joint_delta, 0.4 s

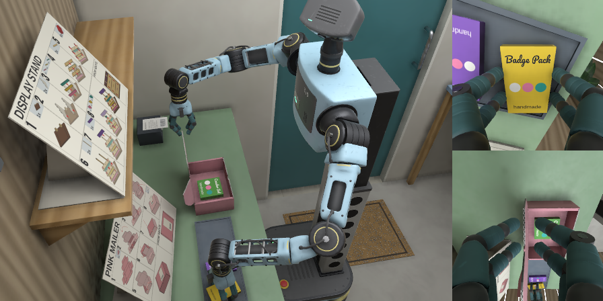R joints 56 39 -52 91 68 -99 -141, 528 -186 1054, 0 10 -100, -100 -3 0, 18, tips 19 -17 131, 19 17 131, -19 17 131, -19 -17 131. L joints 25 51 -42 79 55 -74 -56, 463 387 845, 0 0 -100, -29 96 0, 56, tips 18 36 131, 19 -36 131, -19 -36 131, -19 38 131. Torso joints 843. Base. Camera 515 973 2068, -9 -70 -70, -99 15 -2

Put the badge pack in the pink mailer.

R499502501502501500500501t500500500i500500500m500500500r500500500 L503547526578533448523483t500490499i500515498m500515498r500486498 B500500500
